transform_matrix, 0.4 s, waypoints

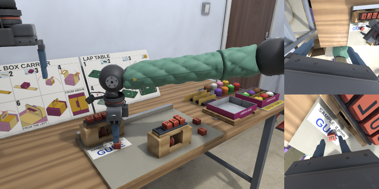R 740 211 842, 0 0 -100, 97 -25 0, 44. L 682 456 1096, 0 0 -100, 0 -100 0, 110. Camera 122 310 1227, 89 -28 -35, -30 -95 -1
right matrix: 0.250 0.968 -0.003 0.740 0.968 -0.250 -0.004 0.211 -0.005 -0.002 -1.000 0.842; gripper: 0.044
left matrix: 1.000 0.000 -0.002 0.682 0.000 -1.000 -0.001 0.456 -0.002 0.001 -1.000 1.096; gripper: 0.110

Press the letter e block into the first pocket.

right matrix: 0.253 0.968 -0.004 0.740 0.968 -0.253 -0.004 0.211 -0.005 -0.003 -1.000 0.822
left matrix: 1.000 0.000 -0.002 0.682 0.000 -1.000 -0.001 0.455 -0.002 0.001 -1.000 1.096
